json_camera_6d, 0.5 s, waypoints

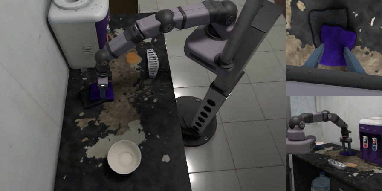R -223 -24 1140, -16 52 84, -12 -85 51, 64. Camera 989, 0 -51 -86
{"arm": {"position": [-0.223, -0.024, 1.140], "rotation": [-0.979, 0.018, -0.202, -0.120, -0.853, 0.508], "gripper": 0.064}}

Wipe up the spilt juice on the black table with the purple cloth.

{"arm": {"position": [-0.222, -0.022, 1.143], "rotation": [-0.980, 0.019, -0.198, -0.119, -0.853, 0.509], "gripper": 0.064}}
